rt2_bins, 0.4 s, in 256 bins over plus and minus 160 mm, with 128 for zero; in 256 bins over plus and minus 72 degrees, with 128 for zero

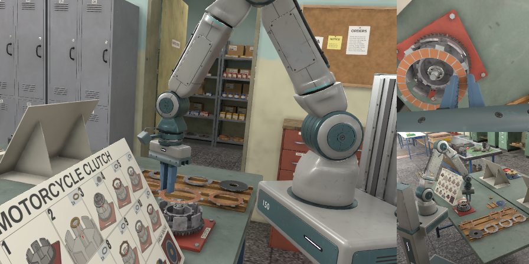R 408 -182 106, 0 -1 -100, 56 -83 1, 13. Base. Camera 604 668 415, -30 -94 -17, -95 29 8

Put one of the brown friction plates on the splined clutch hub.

0 128 130 127 128 128 127 255 128 128 128
